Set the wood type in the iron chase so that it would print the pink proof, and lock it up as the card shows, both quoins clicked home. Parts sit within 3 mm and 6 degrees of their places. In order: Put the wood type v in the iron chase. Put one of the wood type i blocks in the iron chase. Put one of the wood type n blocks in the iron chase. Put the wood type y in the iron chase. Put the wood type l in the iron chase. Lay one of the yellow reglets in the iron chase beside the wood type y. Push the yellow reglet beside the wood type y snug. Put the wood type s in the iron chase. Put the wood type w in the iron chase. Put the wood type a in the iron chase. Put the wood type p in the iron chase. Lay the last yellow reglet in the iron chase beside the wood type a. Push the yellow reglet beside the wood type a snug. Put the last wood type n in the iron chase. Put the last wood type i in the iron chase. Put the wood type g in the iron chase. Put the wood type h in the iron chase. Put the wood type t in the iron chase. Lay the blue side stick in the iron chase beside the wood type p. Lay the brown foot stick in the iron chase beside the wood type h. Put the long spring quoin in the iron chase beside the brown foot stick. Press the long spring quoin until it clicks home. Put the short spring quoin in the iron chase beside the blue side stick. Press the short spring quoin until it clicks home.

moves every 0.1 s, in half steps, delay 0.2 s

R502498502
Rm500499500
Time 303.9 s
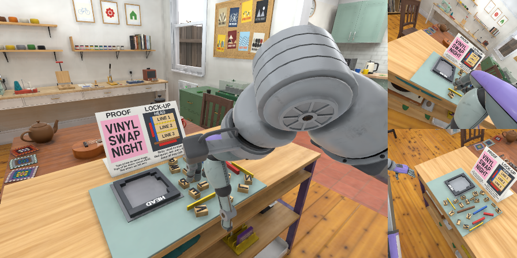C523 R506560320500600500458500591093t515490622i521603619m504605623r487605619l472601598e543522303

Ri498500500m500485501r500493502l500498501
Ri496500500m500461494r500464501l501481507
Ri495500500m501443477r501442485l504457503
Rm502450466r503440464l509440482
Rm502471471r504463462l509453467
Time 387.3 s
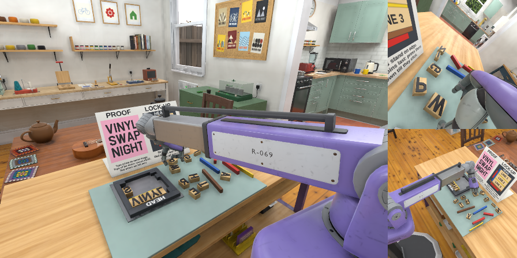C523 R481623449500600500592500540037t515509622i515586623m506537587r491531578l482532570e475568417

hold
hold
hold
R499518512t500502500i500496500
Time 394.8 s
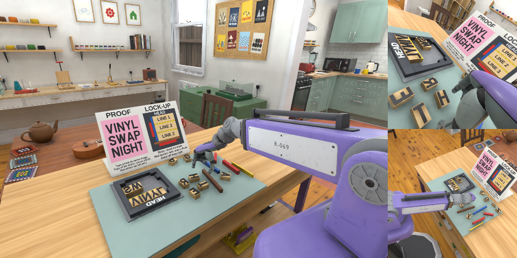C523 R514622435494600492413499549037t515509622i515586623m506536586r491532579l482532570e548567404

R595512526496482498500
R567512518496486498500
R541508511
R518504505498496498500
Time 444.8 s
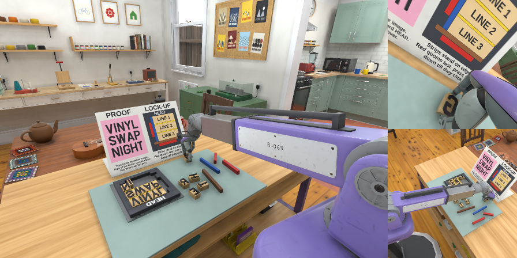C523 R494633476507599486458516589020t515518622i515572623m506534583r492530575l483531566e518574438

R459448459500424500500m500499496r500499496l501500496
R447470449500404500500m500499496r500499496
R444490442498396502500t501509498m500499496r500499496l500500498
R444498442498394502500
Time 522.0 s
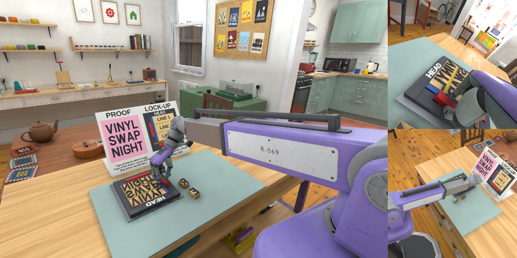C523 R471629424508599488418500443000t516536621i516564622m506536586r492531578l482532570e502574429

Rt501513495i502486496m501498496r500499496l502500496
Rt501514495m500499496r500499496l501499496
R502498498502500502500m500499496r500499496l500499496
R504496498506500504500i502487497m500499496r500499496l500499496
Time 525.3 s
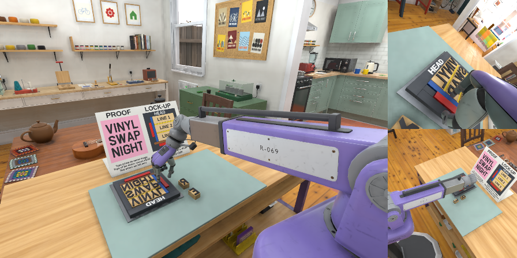C523 R473627425505599509418509443013t515525622i515573623m507534582r492531577l482532568e506570419

R505490510514500473500
R504492506509500481500m500501502
R504494504507500488500m500502502
hold
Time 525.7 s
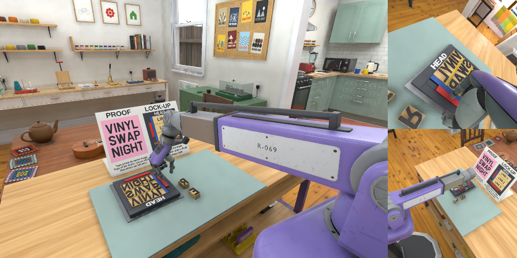C523 R474625427525595518422531446012t515525622i515570623m506535585r492531578l482532570e498565418

hold
R502506498
R502514498
R502516498
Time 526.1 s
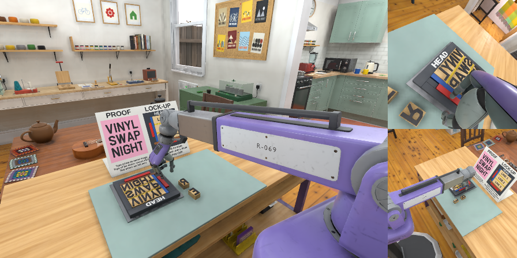C523 R475624428528594520423534446013t515525622i515570623m506537587r492531578l482532570e496564417

R502512500
R502510500
R504512500
R504516502i500503500
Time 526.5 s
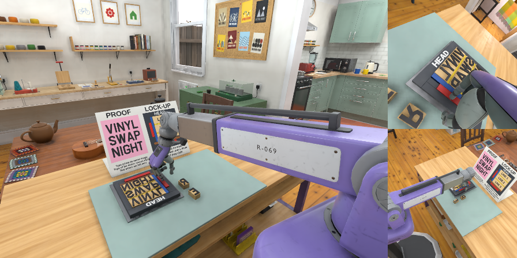C523 R474627427528594520423534446012t515525622i515568623m506537587r492531578l482532570e496566417

R506518502i500505500
R506518502500500498500i500506500
Ri500507500
R508518505i500509500
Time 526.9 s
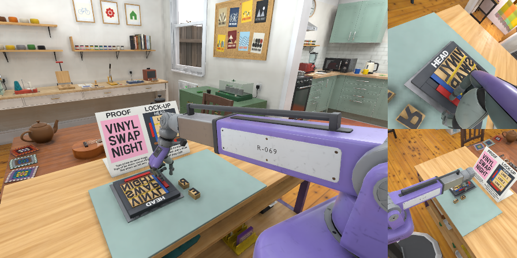C523 R474627427527594519422533446011t515525622i515565623m506537587r492531578l482532570e496566417

Ri500510501
Ri499511501
Ri499511501
Ri499512501
R508508503t500494500i500519501
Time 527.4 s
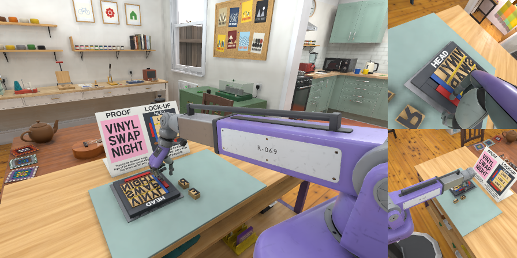C523 R474627427526595519422532446011t515525622i515566622m506537587r492531578l482532570e496567417

R508492503t500491500i500525500
R512466495502506496500t500488500i501530498
R519434481500514498500t500488500i501531496
R530410468500524498500t500491500i500508499
R539400460500532500500i499494501
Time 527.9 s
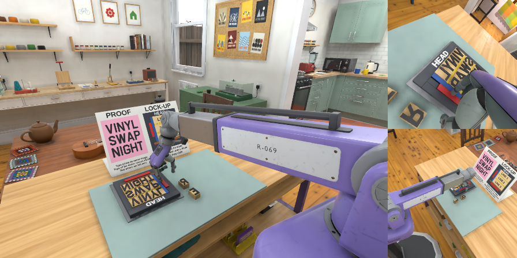C523 R475625428528594519422534447030t515517622i515587622m506537587r492531578l482532570e497564417

R541402459500534500500i499489502
R539410460500530500500t500499500i500492501
R530430468500524498500i500496501
R521450477500518498500
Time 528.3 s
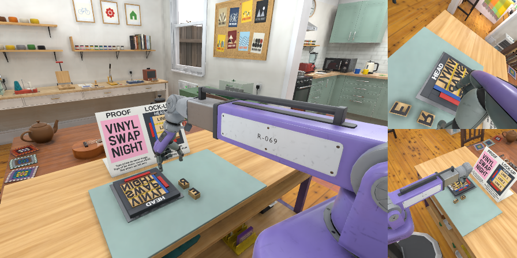C523 R482606420531594513413534464041t515508622i515591622m506537587r492531578l482532570e505548407

R515470487500512500500
R508486495
hold
hold
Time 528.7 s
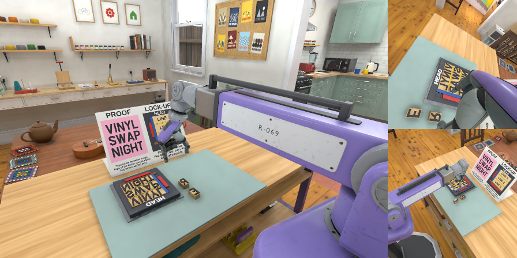C523 R486595415533594509409534476039t515508622i515588622m506537587r492531578l482532570e510539401

hold
hold
hold
hold
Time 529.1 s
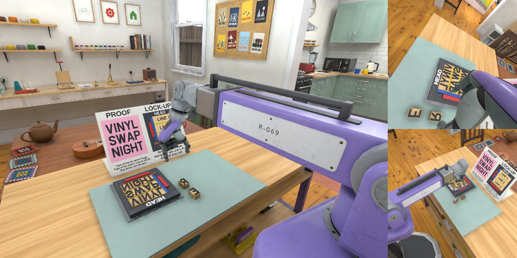C523 R486595415533594509409534476039t515508622i515587622m506537587r492531578l482532570e510539401

hold
hold
hold
hold
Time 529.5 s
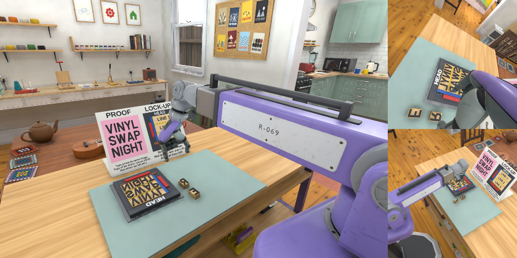C523 R486595415533594509409534476039t515508622i515587622m506537587r492531578l482532570e510539401

done
